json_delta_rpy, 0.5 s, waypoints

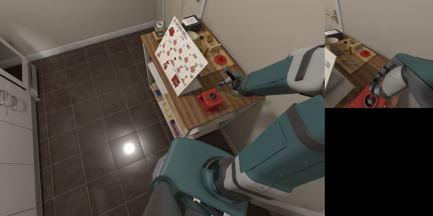R 504 79 1094, 17 45 -88, 87 -48 -8, 8, tips 16 30 124, 16 62 126, 6 44 66. Base. Head 24 66. Camera -5 197 1695, 37 16 -91, 40 -92 0

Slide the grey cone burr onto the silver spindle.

{"arm": {"position": {"x": -0.3, "y": -0.7, "z": -23.4}, "rotation": {"roll": 0.1, "pitch": 0.0, "yaw": 0.0}, "grip": 0.00, "thumb": {"thumb_x": -1.0, "thumb_y": 5.0, "thumb_z": -1.0}, "index": {"index_x": 0.7, "index_y": -5.5, "index_z": -1.4}, "middle": {"middle_x": -0.1, "middle_y": 0.0, "middle_z": -0.2}}, "base": {"forward": -0.1, "left": 0.0, "turn_left": 0.0}, "head": {"pan": -0.6, "tilt": -0.4}}
